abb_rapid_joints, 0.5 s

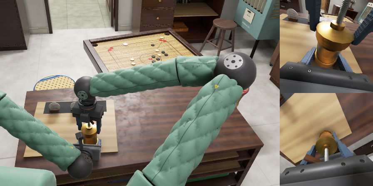R joints -31 129 37 133 114 -67 91, 551 -263 106, 0 0 -100, -51 -86 0, 68. L joints 115 -5 -116 127 33 -85 -51, 551 -263 26, 85 -32 -43, -36 -93 0, 67. Torso joints 487. Camera -200 -153 904, 72 -30 -63, -34 -94 7
T_ROB_R: MoveAbsJ [-31.3,129.2,36.5,132.8,113.8,-67.4,91.3], vmax, fine, tool0;
T_ROB_R: g_MoveTo 67.9;
T_ROB_L: MoveAbsJ [114.6,-5.2,-116.3,126.7,32.7,-85.4,-51.2], vmax, fine, tool0;
T_ROB_L: g_MoveTo 66.7;
Set_torso [486.9];

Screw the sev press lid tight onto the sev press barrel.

T_ROB_R: MoveAbsJ [-31.3,129.2,36.4,132.7,114.0,-67.4,92.2], vmax, fine, tool0;
T_ROB_R: g_MoveTo 90.1;
T_ROB_L: MoveAbsJ [114.5,-5.5,-116.1,126.4,33.5,-86.2,-51.0], vmax, fine, tool0;
T_ROB_L: g_MoveTo 85.9;
